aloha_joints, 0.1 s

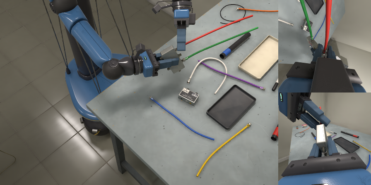R joints 14 2 78 90 -67 74, 561 -127 174, 60 80 -7, 80 -59 12, 24. L joints -26 14 96 21 -66 54, 574 -105 221, 46 -59 -67, 28 -61 74, 21. Torso joints 775. Base. Camera 876 -720 932, -35 44 -83, 79 61 -1
[-0.451, 0.247, 1.673, 0.368, -1.159, 0.945, 0.23, 0.253, 0.043, 1.360, 1.567, -1.175, 1.296, 0.26, 0.775, 0.000, 0.000, 0.000]

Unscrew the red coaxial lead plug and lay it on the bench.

[-0.385, 0.161, 1.627, 0.711, -0.883, 0.504, 0.23, 0.254, 0.044, 1.357, 1.571, -1.175, 1.293, 0.01, 0.775, 0.000, 0.000, 0.000]
